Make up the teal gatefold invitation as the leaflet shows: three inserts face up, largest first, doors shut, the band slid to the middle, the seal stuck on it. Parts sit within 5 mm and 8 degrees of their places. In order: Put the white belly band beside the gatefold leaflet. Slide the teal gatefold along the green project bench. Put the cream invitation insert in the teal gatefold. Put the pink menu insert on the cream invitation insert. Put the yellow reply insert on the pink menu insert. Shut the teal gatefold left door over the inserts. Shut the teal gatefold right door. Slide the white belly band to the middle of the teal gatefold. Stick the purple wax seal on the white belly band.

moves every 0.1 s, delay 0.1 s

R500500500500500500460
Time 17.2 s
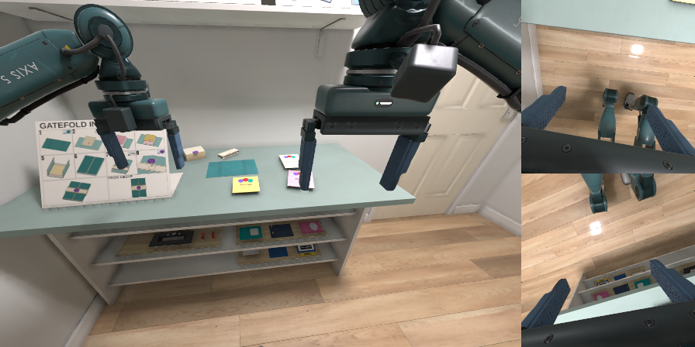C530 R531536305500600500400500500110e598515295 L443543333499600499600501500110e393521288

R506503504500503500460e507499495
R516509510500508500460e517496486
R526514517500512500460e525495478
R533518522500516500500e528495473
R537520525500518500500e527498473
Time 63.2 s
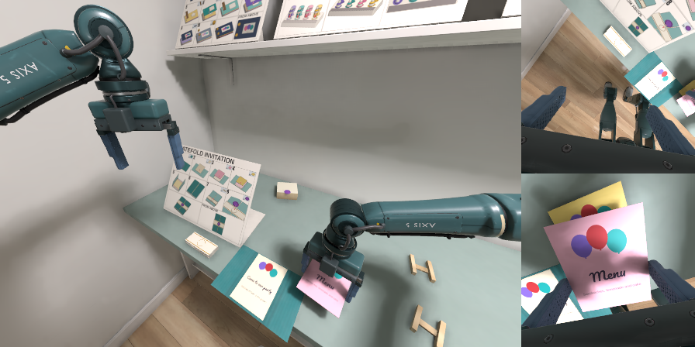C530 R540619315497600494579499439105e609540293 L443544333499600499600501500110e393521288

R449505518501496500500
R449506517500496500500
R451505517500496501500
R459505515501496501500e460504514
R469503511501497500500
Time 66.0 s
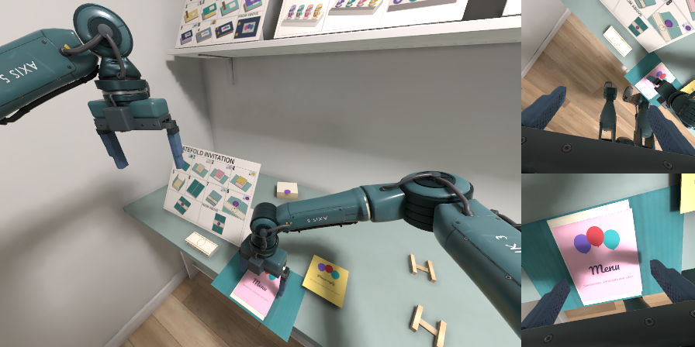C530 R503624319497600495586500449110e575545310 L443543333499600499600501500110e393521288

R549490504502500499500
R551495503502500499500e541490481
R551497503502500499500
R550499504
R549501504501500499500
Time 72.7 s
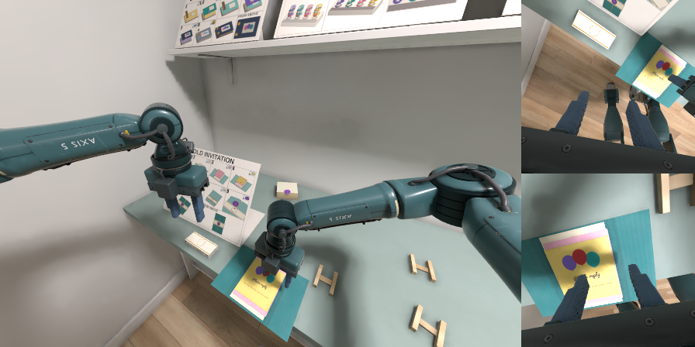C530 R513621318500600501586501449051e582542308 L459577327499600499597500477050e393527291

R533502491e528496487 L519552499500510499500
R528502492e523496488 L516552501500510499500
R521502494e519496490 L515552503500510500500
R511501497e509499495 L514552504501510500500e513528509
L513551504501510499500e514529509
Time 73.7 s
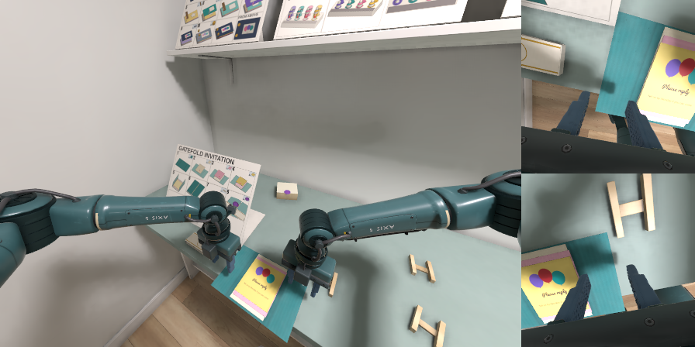C530 R528623314500600500586500449050e597540301 L472623328500600499586500449050e405551301

hold
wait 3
L499500501
hold
hold
hold
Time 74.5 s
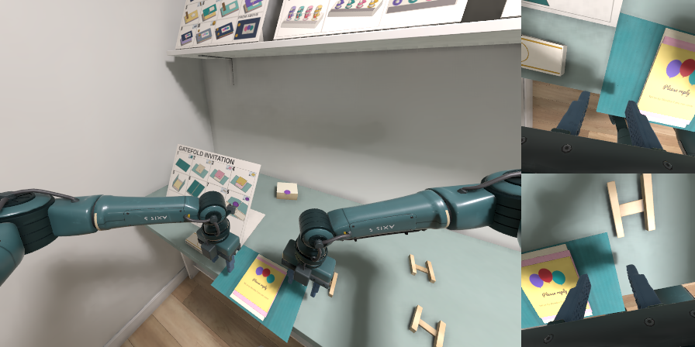C530 R528622314500600500586500449050e597540301 L472623328500600500586500449050e405551301

R494506494499500499500 L497504493497500494500
R488512487498500498500 L493508487493500489500
R484516482498500497500 L491510484491501486500
R483517480498500497500 L492511484492501486500
R486517484 L495513486493501488500
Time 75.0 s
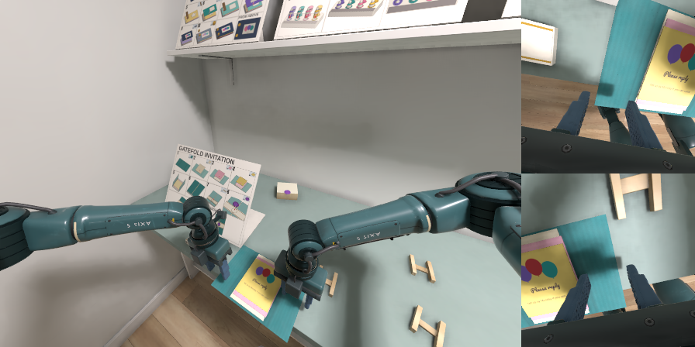C530 R523628308503600498586496449050e592543304 L469626323516598490584482449050e398554296

R489515489499500499500 L497515490494500490500
R493513493 L500516494496500493500
R496511496 L501514496497500496500
R499508497 L504509497498500498500
L505504498
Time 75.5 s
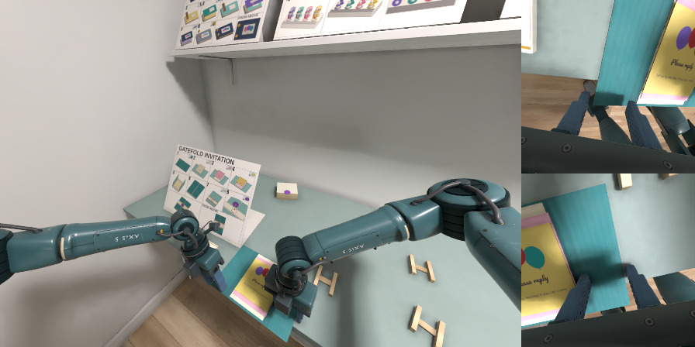C529 R518633304504600498586495449050e585548307 L469633319529594482580466451050e392560290

L505501497
L504499497
L502496499
L503492499
L503489498
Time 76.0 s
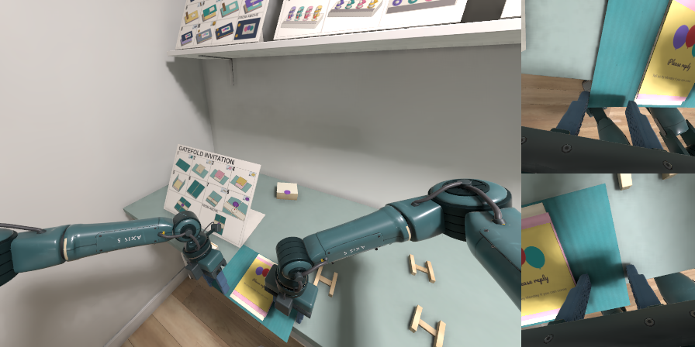C530 R518633304504600498586496449050e586548307 L470633318529594482581466451050e393561291

L504488497
L507486497
L510485497
L513486498499501497500
L514487499498500496500
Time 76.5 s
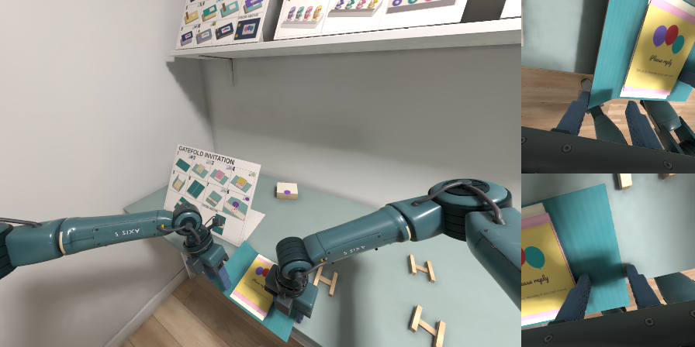C530 R518633304504600499586496448050e586548307 L473626317529594482580466451050e393558291

L516489501497500495500
L519490502497500495500e510498509
L521493502497500496500
L520496502497500496500
L519498502498500495500
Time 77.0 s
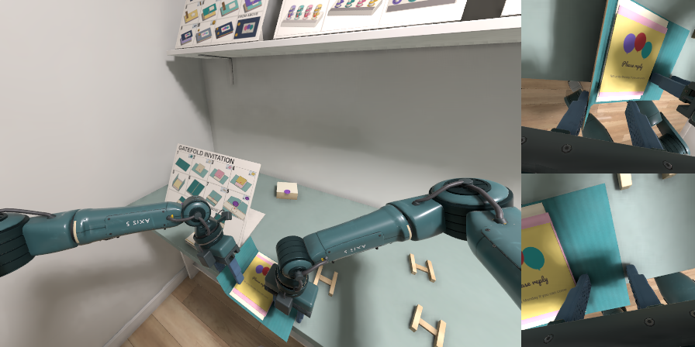C530 R518632304504600499586496448050e586548307 L482620317536591478578458453050e397557295

L518500501498500496500
L516503500
L515505499
L512507498500500499500
L511509498500500499488
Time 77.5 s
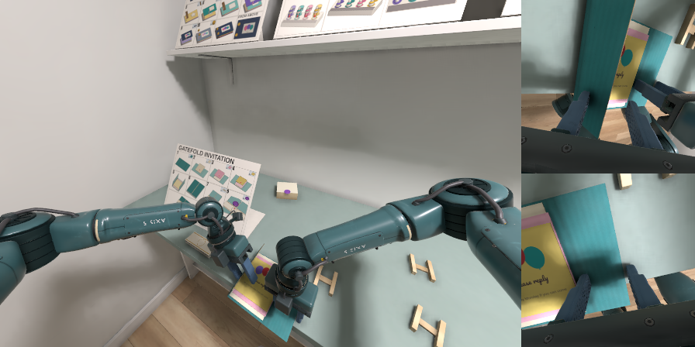C530 R518632304504600498586496448050e586548307 L491621317540588475576453454050e403559298

L507511498
L503512499500500500474
L499512500
L497511502500500500483
L496509502
